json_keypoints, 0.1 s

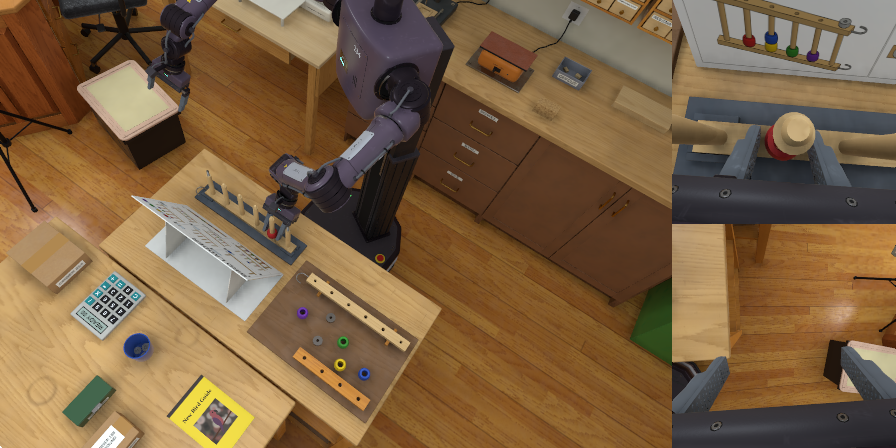R 633 -283 1111, 34 -3 -94, 57 -79 23, 110. L 444 193 902, 44 29 -85, 54 -84 0, 45. Base. Camera 641 887 2326, -25 -40 -88, -92 38 9
{"right": {"points": [592.7, -279.5, 1224.2, 596.2, -232.4, 1096.2, 670.7, -334.5, 1126.6]}, "left": {"points": [390.5, 158.2, 1004.0, 461.4, 165.1, 902.1, 426.4, 220.0, 902.2]}, "base": [0.0, 0.0, 0.000]}

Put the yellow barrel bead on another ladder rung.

{"right": {"points": [592.6, -279.3, 1224.4, 596.1, -232.2, 1096.3, 670.6, -334.3, 1126.8]}, "left": {"points": [382.7, 153.6, 1019.3, 454.4, 159.2, 917.4, 417.8, 216.6, 917.5]}, "base": [-0.1, 0.0, 0.000]}
